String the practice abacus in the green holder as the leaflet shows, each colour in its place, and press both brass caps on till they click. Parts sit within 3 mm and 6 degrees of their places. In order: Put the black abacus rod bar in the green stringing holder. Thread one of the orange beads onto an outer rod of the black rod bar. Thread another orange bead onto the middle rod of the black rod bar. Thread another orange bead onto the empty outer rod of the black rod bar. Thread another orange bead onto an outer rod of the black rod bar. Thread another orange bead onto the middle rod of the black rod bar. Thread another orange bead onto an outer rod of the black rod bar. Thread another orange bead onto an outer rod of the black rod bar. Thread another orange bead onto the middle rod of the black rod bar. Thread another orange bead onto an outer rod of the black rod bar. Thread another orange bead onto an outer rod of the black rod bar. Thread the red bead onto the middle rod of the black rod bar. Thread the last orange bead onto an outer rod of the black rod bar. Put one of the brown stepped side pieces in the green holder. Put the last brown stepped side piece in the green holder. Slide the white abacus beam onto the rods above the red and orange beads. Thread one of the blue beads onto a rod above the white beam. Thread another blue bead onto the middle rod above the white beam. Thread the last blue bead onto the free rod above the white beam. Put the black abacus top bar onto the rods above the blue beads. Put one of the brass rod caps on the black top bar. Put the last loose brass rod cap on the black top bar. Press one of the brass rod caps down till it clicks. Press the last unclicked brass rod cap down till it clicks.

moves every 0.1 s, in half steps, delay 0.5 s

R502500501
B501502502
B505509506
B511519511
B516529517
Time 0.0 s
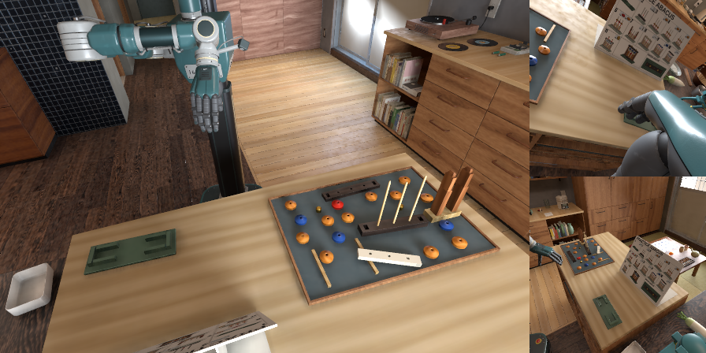C539 R462601439501600501495501400096t515488623i521606624m504606625r487607622l472604602e380549456

R508502500 B521537523
B525544528
B528551531
B530556534
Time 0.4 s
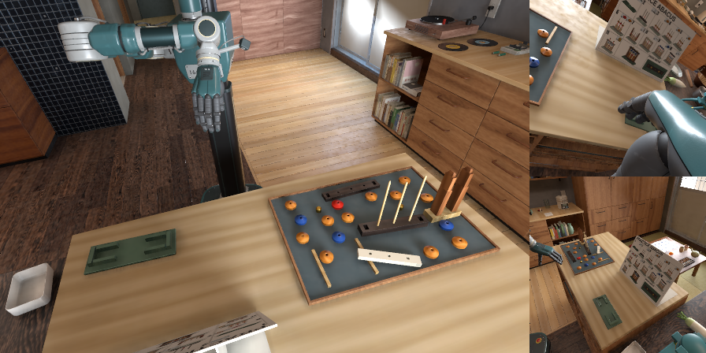C539 R464601438501600501496501400096t515488623i521606624m504606625r487607622l472604602e382549455

B532560537
B534562539
B534563539
B533562538
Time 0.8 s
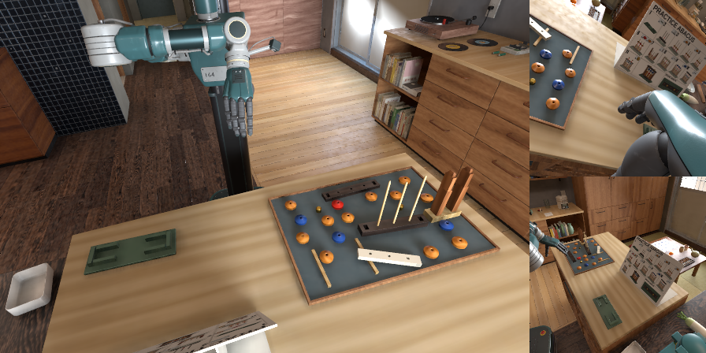C539 R488601430501600501503501400096t515488623i521606624m504606625r487607622l472604602e402549443

B532559536
B530555534
B527549531
B524543527
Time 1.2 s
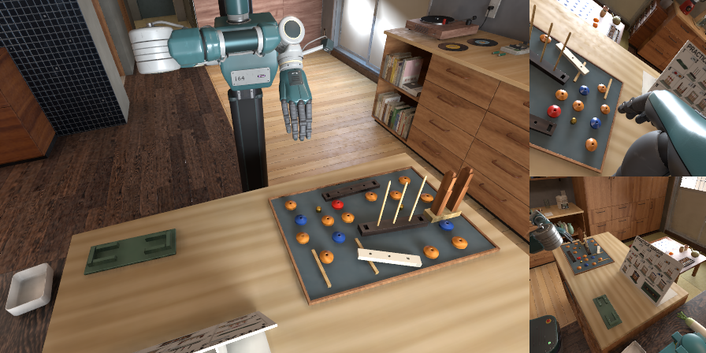C539 R525601422500600501514501401096t515488623i521606624m504606625r487607622l472604602e437549426

B520535522
B515527516
B510518511
B505508505
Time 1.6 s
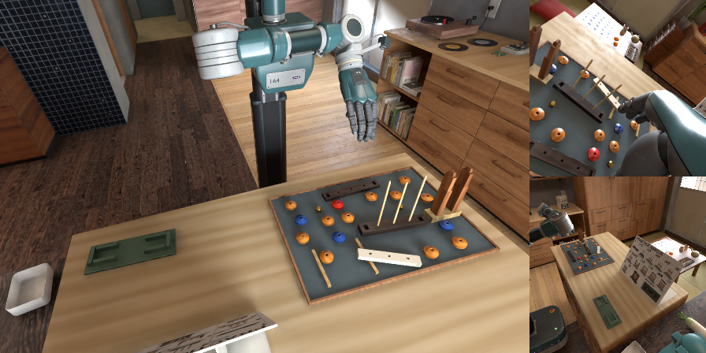C539 R562601418500600501524501403096t515488623i521606624m504606625r487607622l472604602e474549412

hold
hold
hold
hold
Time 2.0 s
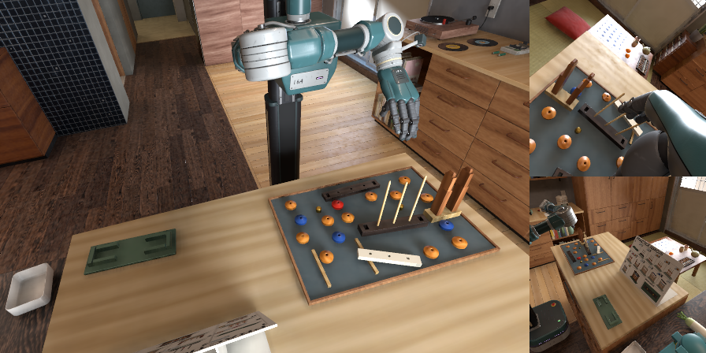C539 R583601418500600501530501404096t515488623i521606624m504606625r487607622l472604602e498548406

hold
hold
hold
hold
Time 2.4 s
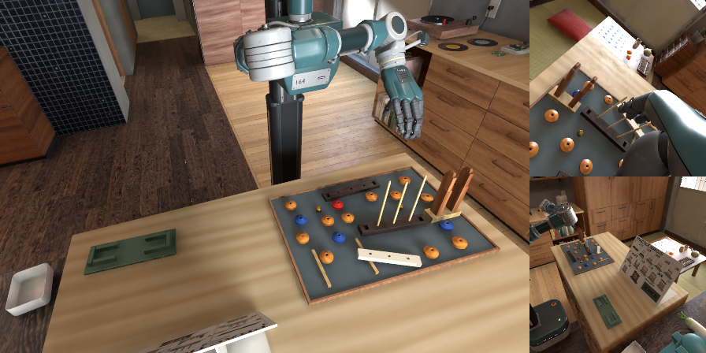C539 R584601418500600501530501405096t515488623i521606624m504606625r487607622l472604602e501548405

R501488502
R501476504
R501460504
R501452504
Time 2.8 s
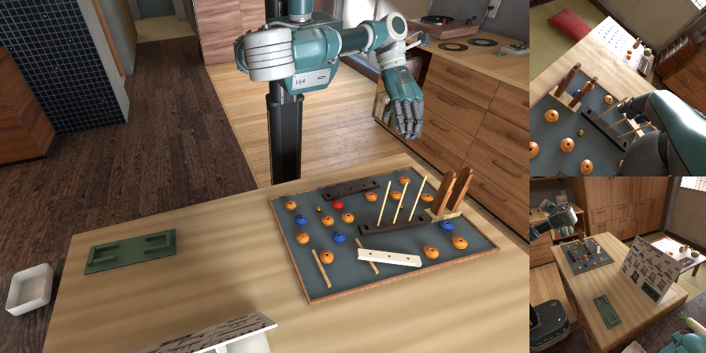C539 R584601418500600501530501405096t515488623i521606624m504606625r487607622l472604602e501549405

R501456504
R501470502
R502484501
R501494502
hold
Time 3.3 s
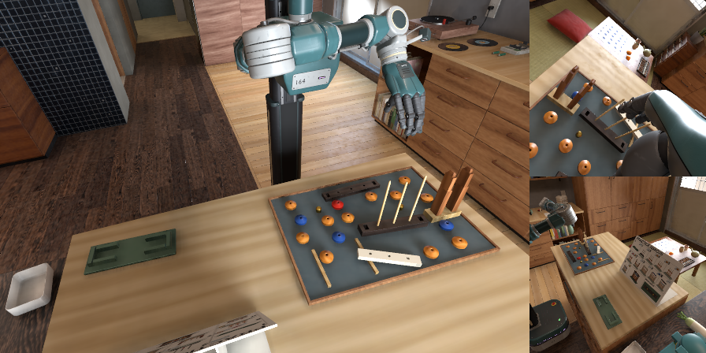C539 R584597418500600501530501405096t515488623i521606624m504606625r487607622l472604602e501546406

R501500504
hold
hold
hold
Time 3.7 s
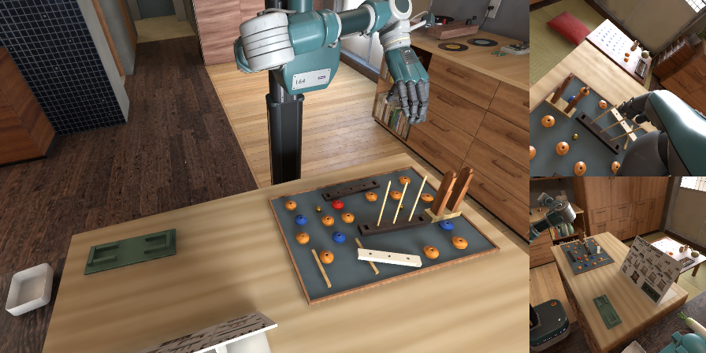C539 R584590417500600501530501405096t515488623i521606624m504606625r487607622l472604602e501543407

R504500505
hold
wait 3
R501500504502500499500
R502504508504500499500
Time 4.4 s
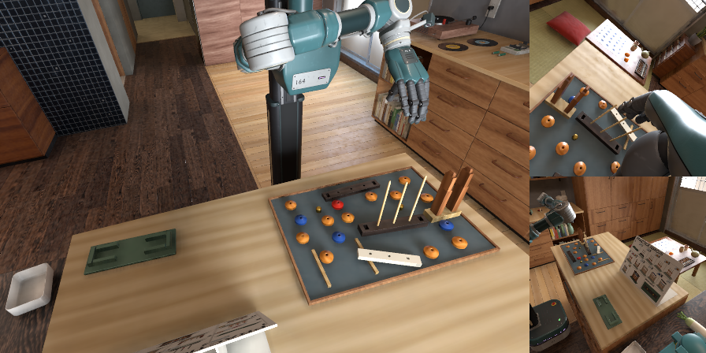C539 R584590418500600501530501405096t515488623i521606624m504606625r487607622l472604602e501543407

R506510515510500497500e498502499
R508518523515498494500e496502499
R510522530521500492500e493504498
R513526538525500491500e493508496
R514526544530502488500e493508496
R516528552538504486500e490510494
